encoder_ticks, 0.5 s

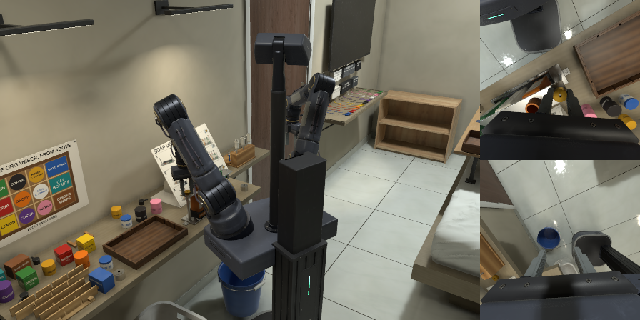R joints 34 15 8 95 -22 63 70, 401 -441 196, 0 0 -100, -100 -4 0, 55. L joints -3 16 9 124 -30 49 -160, 350 181 149, -1 0 -100, 22 98 0, 25. Torso joints 581. Base. Camera -1052 829 982, 76 -50 -41, -56 -83 -2
2433,2221,2141,3125,1794,2764,2849,55,2016,2231,2145,3455,1708,2604,227,25,581,0,0,2048

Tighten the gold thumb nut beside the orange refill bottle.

2433,2221,2141,3125,1794,2764,2849,55,1994,2228,2119,3456,1715,2597,382,37,581,0,0,2048
